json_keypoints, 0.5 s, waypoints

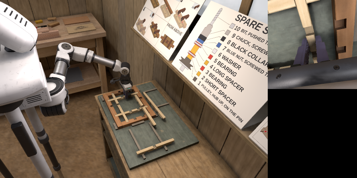R 687 212 826, 0 -1 -100, 4 100 -1, 16. Base. Camera 271 -796 1770, 33 70 -63, 90 -43 0
{"arm": {"points": [686.8, 212.9, 946.3, 686.0, 194.3, 826.4, 687.5, 229.9, 826.2]}, "base": [0.0, 0.0, 0.000]}

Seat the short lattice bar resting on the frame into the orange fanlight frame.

{"arm": {"points": [686.6, 212.6, 946.3, 685.7, 188.9, 826.4, 687.7, 235.4, 826.2]}, "base": [-0.6, -0.4, 0.000]}
